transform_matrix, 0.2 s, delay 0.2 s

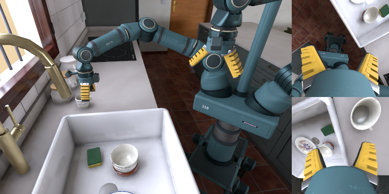R 564 -564 299, 10 9 -99, -77 -63 -14, 79. L 462 -51 538, 0 0 -100, 0 -100 0, 87. Camera 963 77 760, -66 -50 -55, -61 79 1
right matrix: 0.633 -0.767 0.103 0.564 -0.774 -0.627 0.090 -0.564 -0.005 -0.136 -0.991 0.299; gripper: 0.079
left matrix: 1.000 0.000 0.001 0.462 0.000 -1.000 0.000 -0.051 0.001 0.000 -1.000 0.538; gripper: 0.087

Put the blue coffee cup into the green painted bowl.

right matrix: 0.760 -0.650 0.014 0.557 -0.650 -0.760 0.016 -0.640 0.000 -0.021 -1.000 0.313; gripper: 0.078
left matrix: 1.000 0.000 0.000 0.462 0.000 -1.000 0.000 -0.051 0.000 0.000 -1.000 0.538
